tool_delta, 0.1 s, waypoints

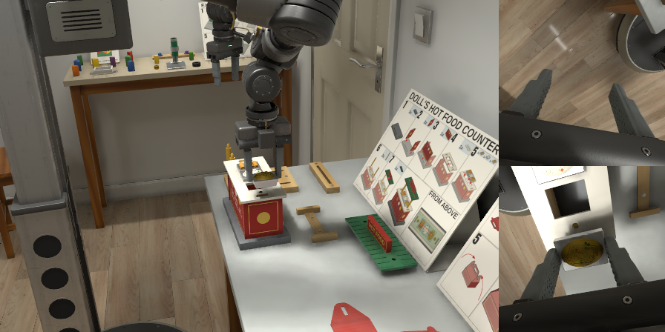R 11 512 1066, 0 100 0, 98 0 21, 53. L -88 450 1612, 0 100 0, -65 0 -76, 68. Base. Camera 691, -2 42 91, 100 4 0

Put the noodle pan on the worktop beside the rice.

R547495508500500499490 L500500500500500499500 B500500500
